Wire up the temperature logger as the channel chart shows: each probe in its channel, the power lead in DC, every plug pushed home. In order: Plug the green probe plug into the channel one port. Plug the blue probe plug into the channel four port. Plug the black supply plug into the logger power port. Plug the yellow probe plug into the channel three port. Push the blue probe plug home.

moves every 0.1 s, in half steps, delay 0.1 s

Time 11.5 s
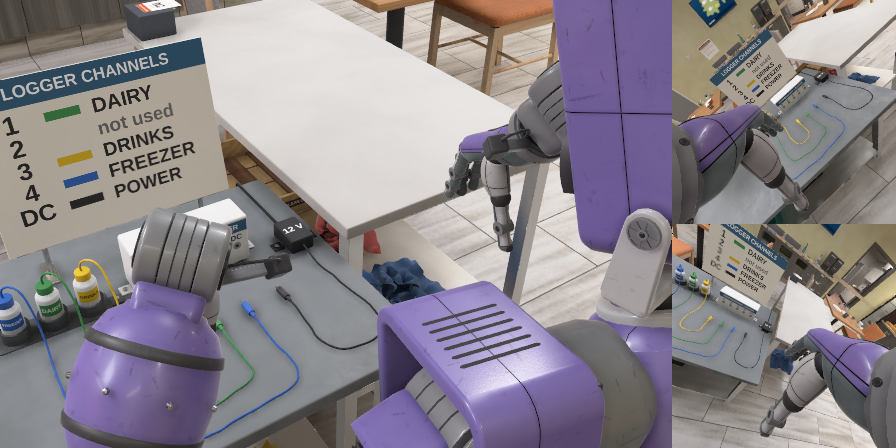C536 R544620423500600500463500593096t515488623i521606624m504606625r487607622e615574443 L464639391500600500537500407096t515512623i521394624m504394625r487393622e460642315

hold
R500504500e497510505 L500504500
R500516500e489532514 L500516500e501516504
R498532502498500498500e485552519 L500530500e499532506
R497548505496500499500e489560518 L500542500e499544506
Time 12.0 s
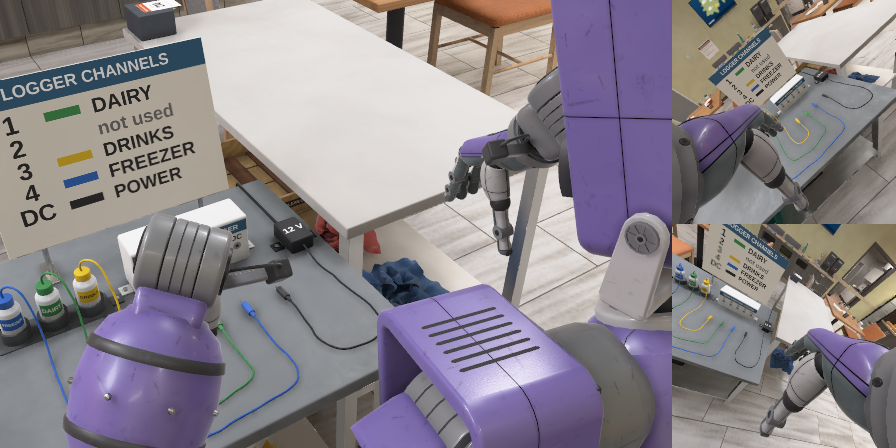C536 R544623423500600500463500593096t515488623i521606624m504606625r487607622e614577445 L464642391500600500537500407096t515512623i521394624m504394625r487393622e460644315

R497560507496500499500e493564516 L500552500e501554506
R498568509496500499500e493562518 L498558500500500500500e505560505
R498564509495500497500e495558515 L500554500e503554506
R497558507495500497500e494554513 L500548502e501550506
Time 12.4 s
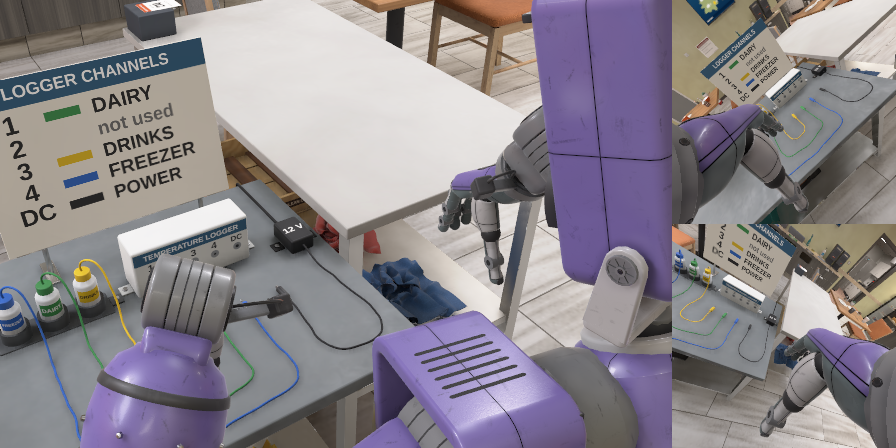C536 R544636425501600496463504593096t515488623i521606624m504606625r487607622e613590448 L464653391500600500537500407096t515512623i521394624m504394625r487393622e461656316

R497556507496500499500e494556513 L500548500e501550506
R497554507496500499500e496556513 L500546500e501548506
R497554507496500499500e496554513 L500544500e499548506
R497556507496500499500e494554513 L500546500e501550506
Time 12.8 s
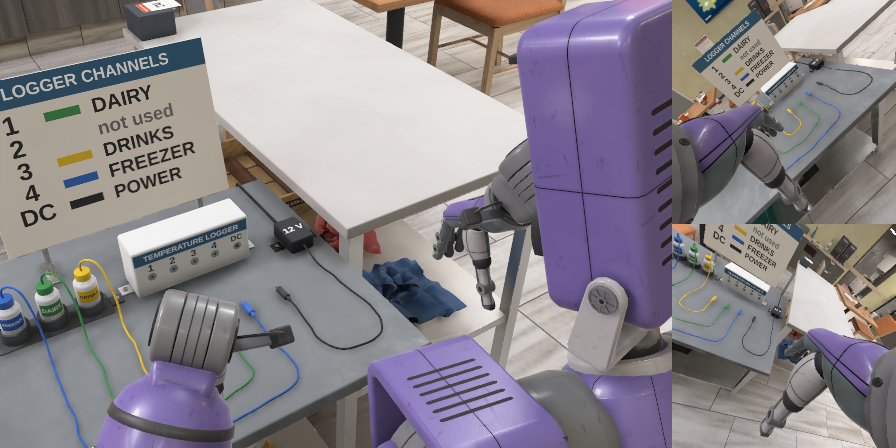C536 R543648426503600493463507593096t515488623i521606624m504606625r487607622e611602451 L464663391500600500537500407096t515512623i521394624m504394625r487393622e461666317

R497558507496500499500e495556515 L500546500e501550506
R498556509495500497500e495556515 L500544500e501548506
R498548509496500499500e496552513 L500538500e497544507
R497536507e496544509 L500528500e494534509
